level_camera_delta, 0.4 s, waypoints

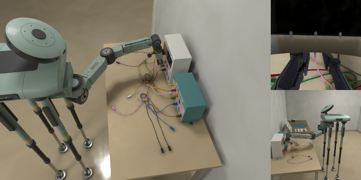R 208 1109 1201, 24 97 3, 16 0 -99, 25. Base. Camera 1175, 0 77 64, 100 0 0

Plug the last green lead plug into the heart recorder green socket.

R452484510500460500509 B500500500
